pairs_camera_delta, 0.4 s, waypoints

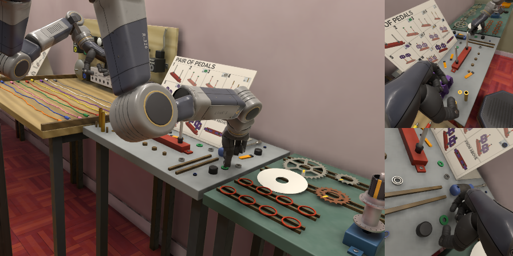R 99 104 939, -9 95 30, 8 -29 95, 18, tips 17 24 106, 17 70 107, 6 43 74, -10 40 66, -22 39 60. L -339 -185 1151, -4 98 -18, -99 -6 -11, 18, tips 17 -24 106, 17 -70 108, 6 -43 75, -10 -40 66, -21 -39 60. Base. Camera 390, 9 -95 -30

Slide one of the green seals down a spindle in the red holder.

R: position x=-2 y=+19 z=+8 rotation rx=-0.3 ry=+0.0 rz=+0.2 grip=-5 thumb thumb_x=+1 thumb_y=+5 thumb_z=+0 index index_x=+0 index_y=-4 index_z=+0 middle middle_x=+1 middle_y=+0 middle_z=+0 ring ring_x=+0 ring_y=+0 ring_z=+0 little little_x=+1 little_y=+1 little_z=+0 | L: position x=+0 y=+0 z=-1 grip=+1 thumb thumb_x=+0 thumb_y=+0 thumb_z=+0 index index_x=+0 index_y=-1 index_z=+0 middle middle_x=+0 middle_y=+0 middle_z=+0 ring ring_x=+0 ring_y=+1 ring_z=+0 little little_x=+0 little_y=+0 little_z=+0 | base forward=+0 left=+0 turn_left=+0.0
